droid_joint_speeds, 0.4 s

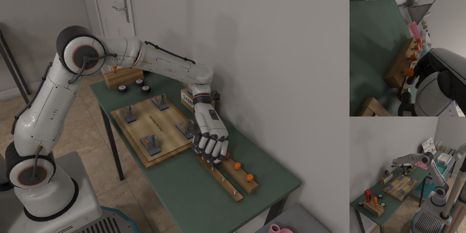R joints 1 32 91 -76 104 59, 550 -171 11, -48 -11 -87, 6 -99 9, 9, tips 23 45 154, 25 89 157, 9 62 105, -14 57 94, -30 55 85. Torso joints 356. Base. Camera 185 -621 665, 39 68 -62, 85 -52 -3

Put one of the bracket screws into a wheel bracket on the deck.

[0.00, -0.03, -0.01, -0.02, 0.04, -0.04, 0.92, 0.002, 0.000, 0.000, 0.000, 0.000, 0.000, 0.000, 0.000, 0.000, 0.000, 0.000, 0.000, 0.000, 0.000, 0.000, 0.000, 0.000, 0.000, 0.000]
